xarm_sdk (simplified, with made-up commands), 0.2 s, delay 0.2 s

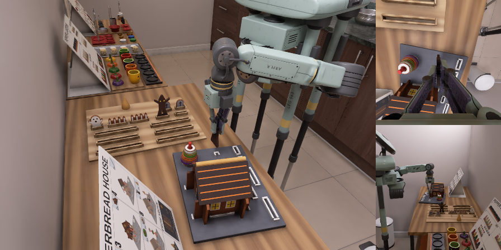R 563 131 121, -1 0 -100, -96 30 1, 7. Base. Camera 1081 579 618, -53 -61 -59, -77 64 3
arm.set_servo_cartesian([563.3, 130.9, 121.4, 179.7, -0.2, -107.2])
arm.set_gripper_position(50)
base.move(0.0, 0.0, 0.0)

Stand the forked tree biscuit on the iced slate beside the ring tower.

arm.set_servo_cartesian([571.0, 160.5, 113.5, 179.9, -0.4, -118.0])
arm.set_gripper_position(59)
base.move(0.0, -0.1, 0.0)
